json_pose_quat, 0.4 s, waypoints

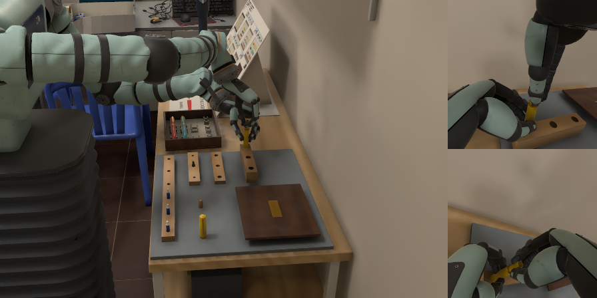R 552 44 109, -1 0 -100, 74 -67 0, 0, tips 12 34 104, 20 49 105, 5 45 104. L 552 48 66, -1 -82 -57, -100 1 0, 7, tips 13 -30 104, 20 -50 105, 6 -49 105. Base. Camera 391 -1082 661, 8 87 -48, 100 -9 0
{"right": {"position": [0.552, 0.044, 0.109], "rotation": [0.001, 0.915, 0.404, -0.004], "gripper": 0.000, "thumb": [0.012, 0.034, 0.104], "index": [0.020, 0.049, 0.105], "middle": [0.005, 0.045, 0.104]}, "left": {"position": [0.552, 0.048, 0.066], "rotation": [0.328, 0.626, -0.629, 0.325], "gripper": 0.007, "thumb": [0.013, -0.030, 0.104], "index": [0.020, -0.050, 0.105], "middle": [0.006, -0.049, 0.105]}, "base": [0.000, 0.000, 0.000]}

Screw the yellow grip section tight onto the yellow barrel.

{"right": {"position": [0.553, 0.043, 0.109], "rotation": [0.001, 0.912, 0.410, -0.005], "thumb": [0.015, 0.042, 0.101], "index": [0.019, 0.043, 0.103], "middle": [0.005, 0.044, 0.103]}, "left": {"gripper": 0.000, "thumb": [0.014, -0.038, 0.102], "index": [0.019, -0.046, 0.103], "middle": [0.005, -0.044, 0.103]}}
